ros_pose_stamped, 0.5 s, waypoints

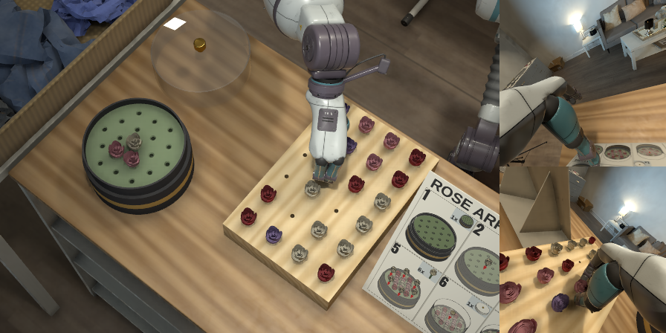R 527 -433 83, 1 0 -100, 99 16 1, 15, tips 21 32 153, 23 81 155, 8 54 92. L 831 -53 295, 0 0 -100, -100 0 0, 119, tips 21 13 152, 30 -130 154, 6 -130 154. Camera 1223 -335 1441, -43 -16 -89, -30 95 -3
right_pose: {position: {x: 0.5266, y: -0.4327, z: 0.0831}, orientation: {x: 0.647, y: 0.763, z: 0.004, w: 0.002}}
right_gripper: {position: 0.0151}
right_thumb: {thumb_x: 0.0213, thumb_y: 0.0321, thumb_z: 0.1534}
right_index: {index_x: 0.0229, index_y: 0.0808, index_z: 0.1552}
right_middle: {middle_x: 0.0084, middle_y: 0.0543, middle_z: 0.0925}
left_pose: {position: {x: 0.8307, y: -0.0531, z: 0.2951}, orientation: {x: 0.707, y: -0.707, z: 0.000, w: 0.000}}
left_gripper: {position: 0.1190}
left_thumb: {thumb_x: 0.0214, thumb_y: 0.0135, thumb_z: 0.1519}
left_index: {index_x: 0.0299, index_y: -0.1296, index_z: 0.1536}
left_middle: {middle_x: 0.0058, middle_y: -0.1301, middle_z: 0.1545}

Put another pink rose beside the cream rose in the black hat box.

right_pose: {position: {x: 0.5263, y: -0.4330, z: 0.1112}, orientation: {x: 0.647, y: 0.762, z: 0.004, w: 0.002}}
right_gripper: {position: 0.0004}
right_thumb: {thumb_x: 0.0224, thumb_y: 0.0428, thumb_z: 0.1514}
right_index: {index_x: 0.0246, index_y: 0.0698, index_z: 0.1525}
right_middle: {middle_x: 0.0085, middle_y: 0.0538, middle_z: 0.0842}
left_pose: {position: {x: 0.8306, y: -0.0531, z: 0.2952}, orientation: {x: 0.707, y: -0.707, z: 0.000, w: 0.000}}
